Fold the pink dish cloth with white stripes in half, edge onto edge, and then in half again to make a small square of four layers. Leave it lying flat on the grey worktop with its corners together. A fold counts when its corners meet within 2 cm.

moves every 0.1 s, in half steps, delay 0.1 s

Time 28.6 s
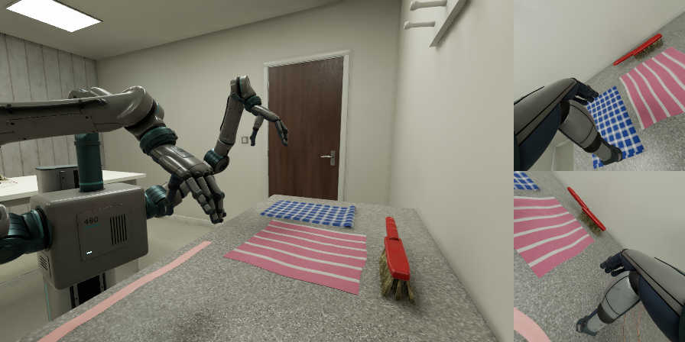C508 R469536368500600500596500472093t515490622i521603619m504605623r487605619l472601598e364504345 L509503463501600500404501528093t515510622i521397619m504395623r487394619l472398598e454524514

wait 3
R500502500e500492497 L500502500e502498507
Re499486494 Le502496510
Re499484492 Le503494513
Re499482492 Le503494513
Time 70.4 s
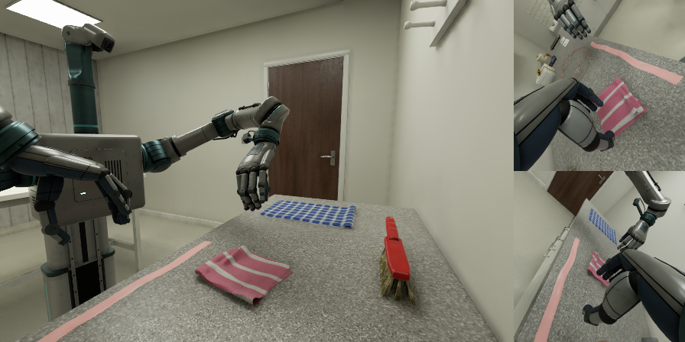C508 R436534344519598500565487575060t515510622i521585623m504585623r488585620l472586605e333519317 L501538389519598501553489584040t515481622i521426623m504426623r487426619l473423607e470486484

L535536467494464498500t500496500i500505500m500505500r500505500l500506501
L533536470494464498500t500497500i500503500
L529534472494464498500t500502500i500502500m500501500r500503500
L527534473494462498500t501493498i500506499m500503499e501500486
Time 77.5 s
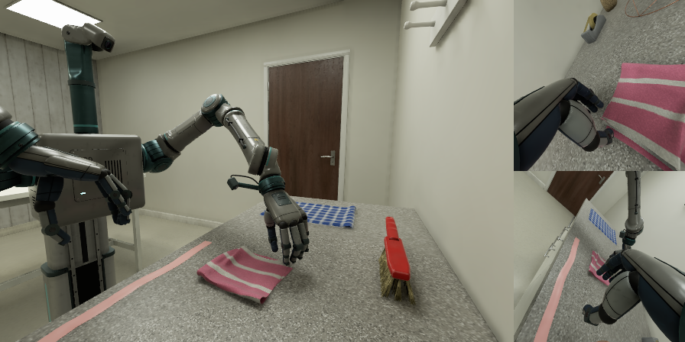C508 R436534344519598500565487575060t515510622i521585623m504585623r488585620l472586605e333519317 L513562380505600503457499590042t515481622i521424623m504424623r487423619l472422607e465476468

L499518502496500499500
L499522502496500499500
L502522501
L502518501498500499500
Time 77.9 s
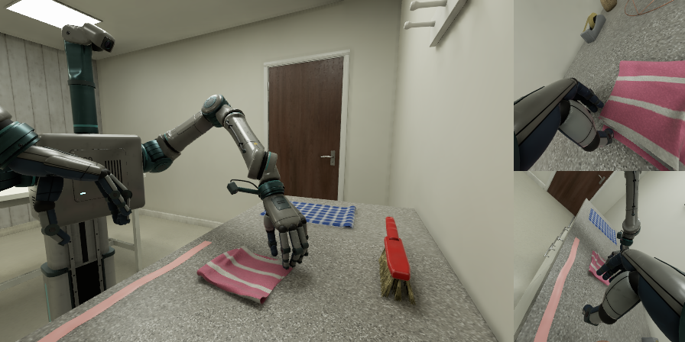C508 R436534344519598500565487575060t515510622i521585623m504585623r488585620l472586605e333519317 L513566380505600501457502590042t515481622i521424623m504424623r487423619l472422607e465477467

L500512500
L500508500
hold
hold
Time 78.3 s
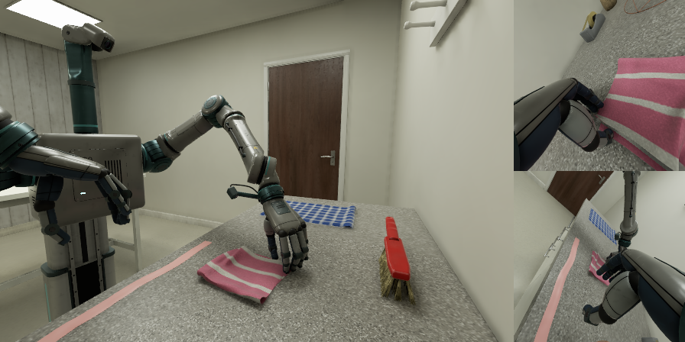C508 R435534344519598500565487575060t515510622i521585623m504585623r488585620l472586605e333519317 L513567380506600500457503590042t515481622i521424623m504424623r487423619l472422607e465477467

L501510498
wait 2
L502510501t501499500i500502500m500502500r500501500l500501500
L502508501t501494500i500503500r500507500l500507501
L503508500502500501500t502485497i500508499m500504499
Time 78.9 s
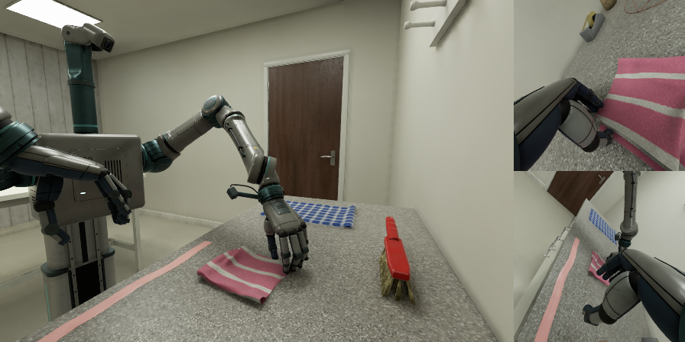C508 R435534344519598500565487575060t515510622i521585623m504585623r488585620l472586605e333519317 L513567380506600500457502590041t515481622i521425623m504425623r487424619l472422607e465477467

L503508497t503473492i500514498m500507498
L504506495t504468487i500519496m501511497r500503500l500503500
L503504497t503474488i500518495m501511497r500504500l500504500
L501504498t501490497i500510498m500507499r500505500l500505500
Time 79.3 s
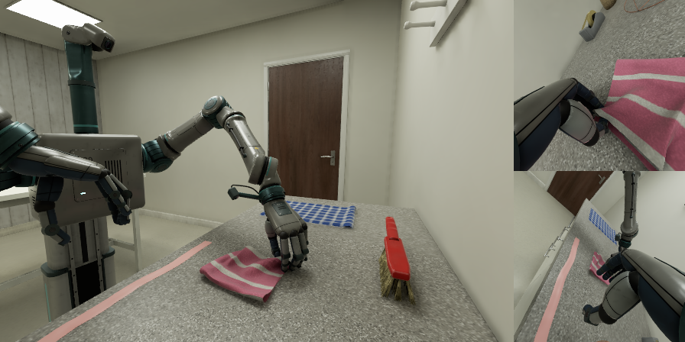C508 R436534344519598500565487575060t515510622i521585623m504585623r488585620l472586605e333519317 L514568379505600501457502590003t518455614i521439621m504434621r487431619l472429608e466478466

L501506498t499499501i499506499m500502501r500506500l500505500
Lt499503503i499505500r500505500l500505500
Lt499504503i500503499m500500501r500505500l500505500
Lt499505503i500502500m500500501r500504500l500504500
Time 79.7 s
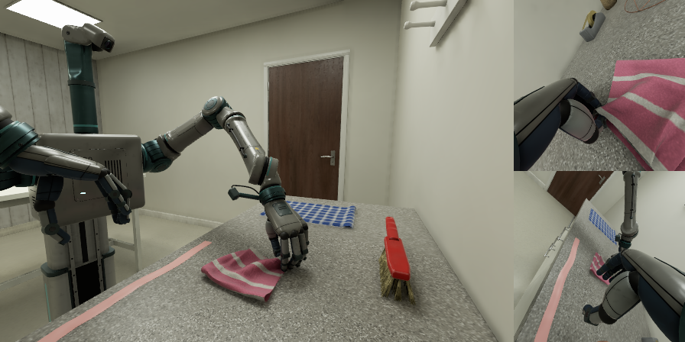C508 R435534344519598500565487575060t515510622i521585623m504585623r488585620l472586605e333519317 L514568378506600501457502590003t517457617i521440622m504438621r487438619l472436608e466478466

Lt499505503r500503500l500503500
Lt499505502i500499501
Lt499505502m500500501r500502500l500502500
hold
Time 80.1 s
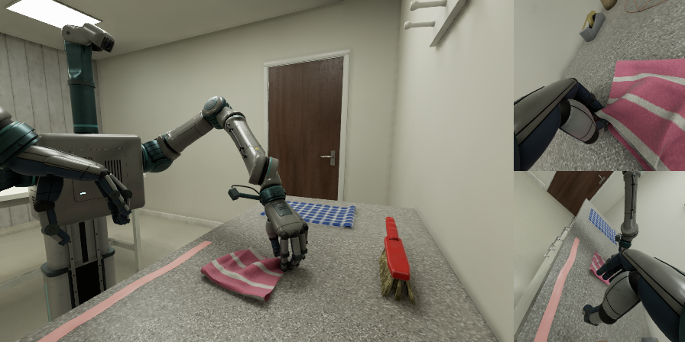C508 R435534344519598500565487575060t515510622i521585623m504585623r488585620l472586605e333519317 L514568378506600500457502590008t516462620i521441622m504438622r487441619l472439608e466478466

Lt500502501m500501500r500502500l500502500
L501500498500500500500t500502501l500502500
L500498500m500501500
L500494500t500502501r500501500
L499490502t500504501i500497500m500498500r500497500l500497500
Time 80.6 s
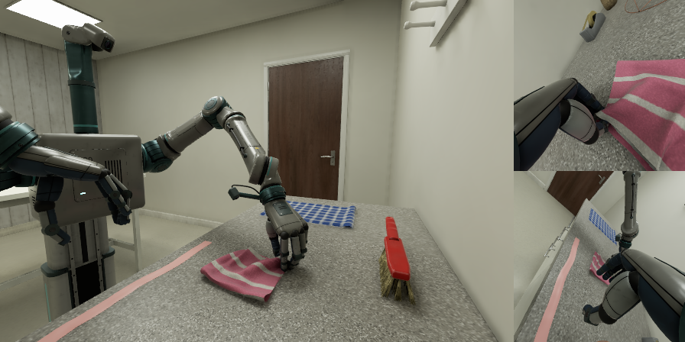C508 R436534344519598500565487575060t515510622i521585623m504585623r488585620l472586605e333519317 L514567378506600500457502590010t515464621i521440622m504439622r487444619l472442608e466478466

L499488502t500510501i500491501m500492501r500490501l499489501
L500490500t500514501i500487501m500487501r500488500l500487500
L501490498t500512500i500489500m500489500r500485500l500486500
L501486498t500507500i500494499l501491499
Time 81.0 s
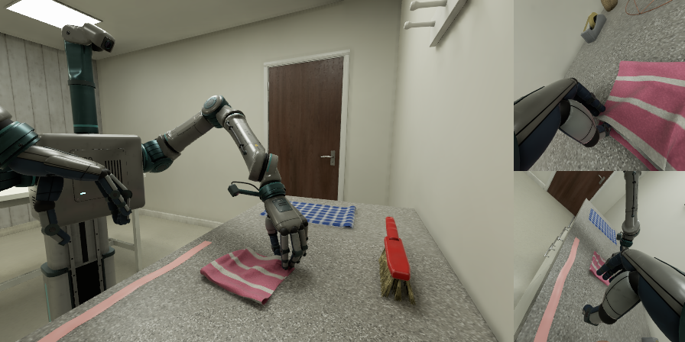C508 R436534344519598500565487575060t515510622i521585623m504585623r488585620l472586605e333519317 L514565379506600500457502590035t515477622i521428624m504427623r487431620l472429608e465477467

L500480500l500494499
L499474504i500499499
L501470508r500499500
L502480507
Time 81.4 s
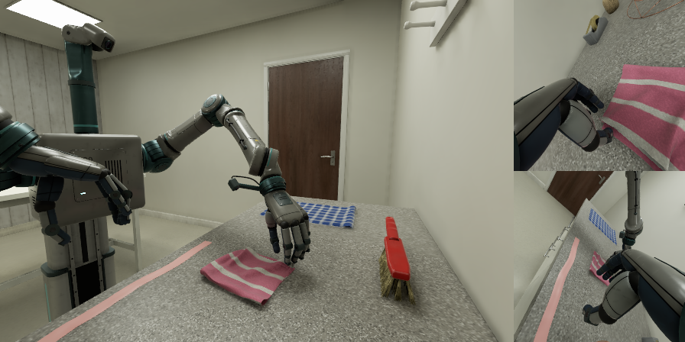C508 R436534344519598500565487575060t515510622i521585623m504585623r488585620l472586605e333519317 L514560379506600500457502590040t515480622i521425623m504425623r487425620l472423607e464475469

L502492501
hold
hold
L502472507t500504500i500496500m500496500r500496500l500496499
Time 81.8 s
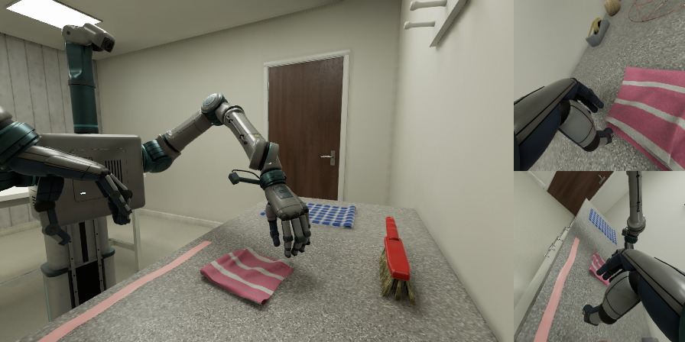C508 R436534344519598500565487575060t515510622i521585623m504585623r488585620l472586605e333519317 L514559379506600500457502590040t515480622i521425623m504425623r487425620l472423607e464475470

L503442518t500510500i500490500m500490500r500490500l500491498
L503424534
L503422549i500494500
L502428564l500498499
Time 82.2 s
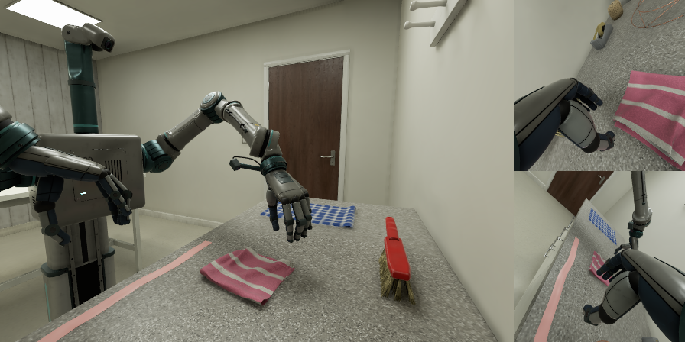C508 R436534344519598501565487575060t515510622i521585623m504585623r488585620l472586605e333519317 L515546385506600500457502590058t515489622i521416623m504416623r487416620l473415605e461470479

L500440575
L498458568502500501500e484500570
L498472556
L499486533
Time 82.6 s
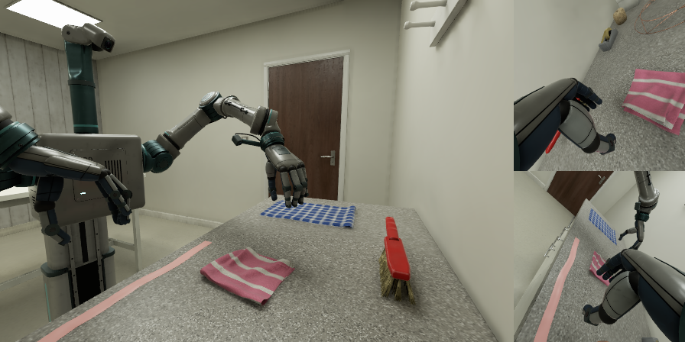C508 R436534344519598500565487575060t515510622i521585623m504585623r488585620l472586605e333519317 L514534399506600500457502590060t515490622i521415623m504415623r487415620l473414605e457470494

hold
hold
hold
hold
